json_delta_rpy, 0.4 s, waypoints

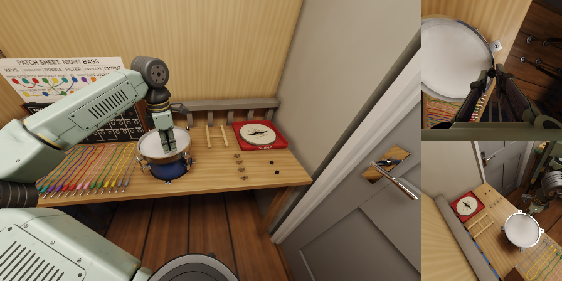R 650 16 200, 0 -1 -100, -99 -15 0, 17. Head -16 39. Camera 238 -23 533, 75 -21 -63, -28 -96 0

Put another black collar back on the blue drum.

{"arm": {"position": {"x": 24.4, "y": 109.5, "z": -3.5}, "rotation": {"roll": 0.6, "pitch": -0.1, "yaw": 3.1}, "grip": 0.12}}
